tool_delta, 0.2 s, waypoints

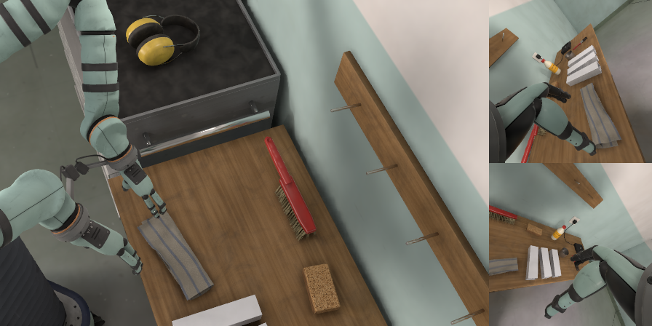R -161 1030 393, 0 100 0, 92 0 -38, 81, tips 13 -10 103, 18 89 104, 3 90 105. L -143 1238 602, 1 100 -1, -79 1 61, 81, tips 12 10 103, 18 -88 105, 3 -89 106. Camera 2244, 6 87 50, 100 -7 0

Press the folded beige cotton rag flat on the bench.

R499500500500500500500 L492537460498500488499t500500500i500498500m500500500
